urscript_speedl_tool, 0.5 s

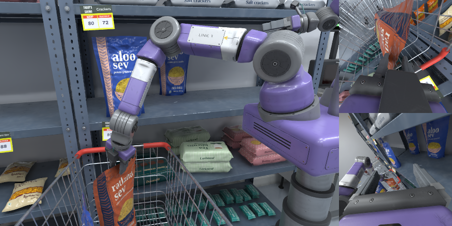R 379 -25 950, -97 19 18, 23 28 93, 94. L -195 444 711, -24 91 35, -81 -39 45, 38. Camera 1242, 0 32 95, 100 1 0

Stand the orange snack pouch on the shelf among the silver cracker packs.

speedl(in_tool([0.000, 0.000, 0.000, 0.00, 0.00, 0.00]), a=5) # right
rq_move(0) # right
speedl(in_tool([0.002, -0.001, 0.003, -0.02, 0.00, 0.00]), a=5) # left
rq_move(255) # left
